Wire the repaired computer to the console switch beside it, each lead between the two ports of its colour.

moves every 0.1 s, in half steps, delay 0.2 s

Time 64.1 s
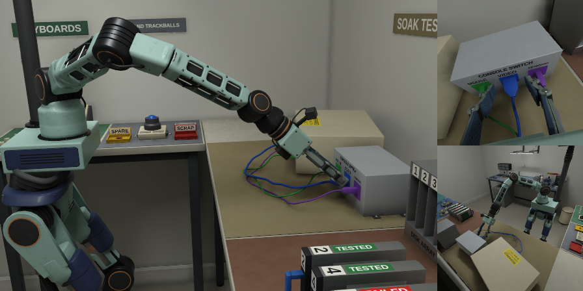C516 R574598524575566504506500400070e442511508

R417426497
R422438498
R436454497
R452468498
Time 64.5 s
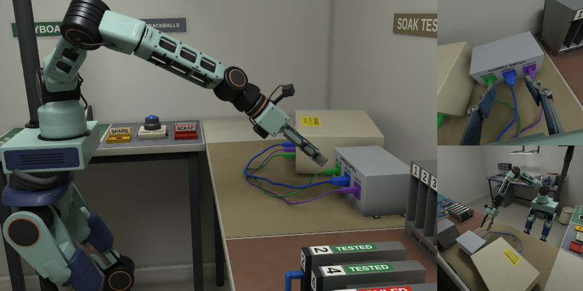C516 R557582522575566504505500400070e425497505

R474484500
hold
hold
hold
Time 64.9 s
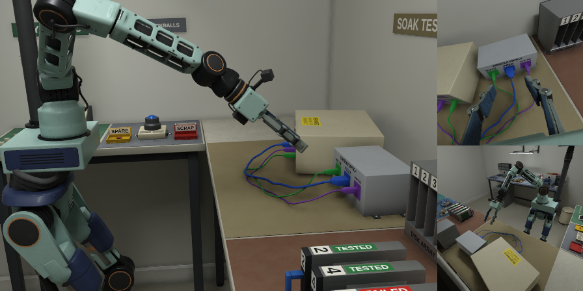C516 R549576522575566504506500400070e418492505

hold
hold
hold
hold
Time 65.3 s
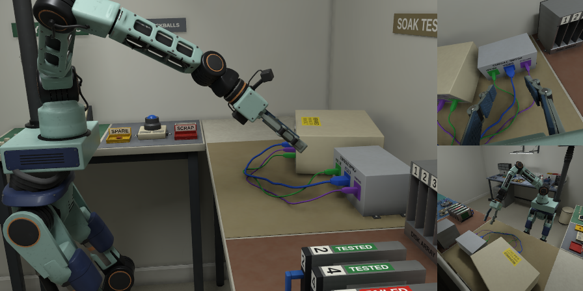C516 R549576522575566504506500400070e418492505

hold
hold
hold
hold
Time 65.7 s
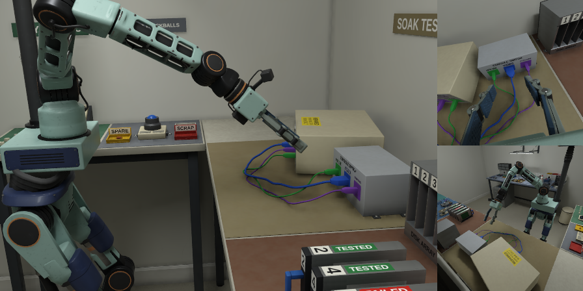C516 R549576522575566504506500400070e418492505

hold
hold
hold
hold
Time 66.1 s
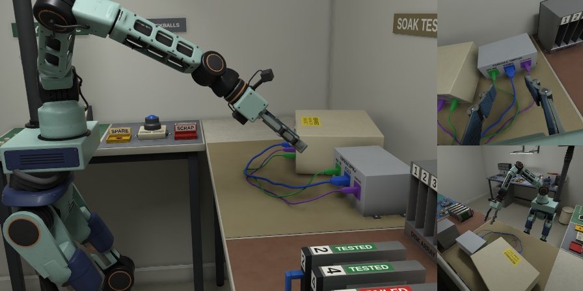C516 R549576522575566504506500400070e418492505

done
